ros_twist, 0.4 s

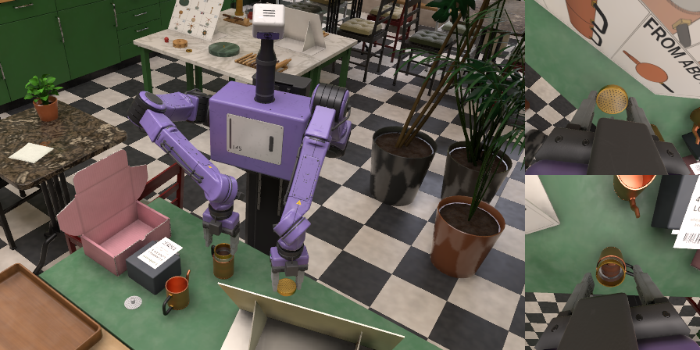R 450 39 116, 0 0 -100, 0 -100 0, 72. L 502 264 105, 0 0 -100, 50 -87 0, 55. Base. Camera 1367 506 1089, -77 -29 -57, -38 92 4

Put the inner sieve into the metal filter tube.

right_twist: {linear: {x: 0.185, y: -0.155, z: 0.034}, angular: {x: 0.01, y: 0.00, z: -0.06}}
right_gripper: {position: 0.047}
left_twist: {linear: {x: 0.000, y: 0.000, z: 0.000}, angular: {x: 0.00, y: 0.00, z: 0.00}}
left_gripper: {position: 0.044}
cmd_vel: {linear: {x: 0.000, y: 0.000}, angular: {z: 0.000}}
